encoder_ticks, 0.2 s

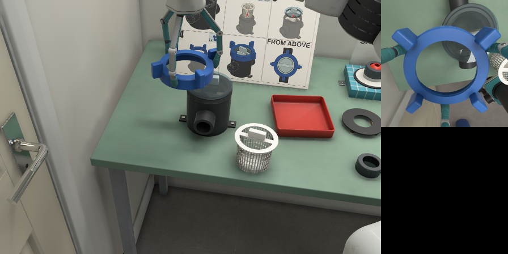R joints 111 2 -88 60 101 -99 -141, 702 65 997, -1 0 -100, -94 -33 1, 124, tips 0 -65 199, 59 36 200, -61 37 200. Torso joints 249. Camera -50 334 1518, 70 -26 -67, -34 -94 1
3315,2067,1047,2725,3194,919,448,124,0,-65,199,59,36,200,-61,37,200,249

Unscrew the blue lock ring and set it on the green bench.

3303,1948,1042,2589,3180,930,429,109,0,-18,193,-5,1,187,4,-1,187,249
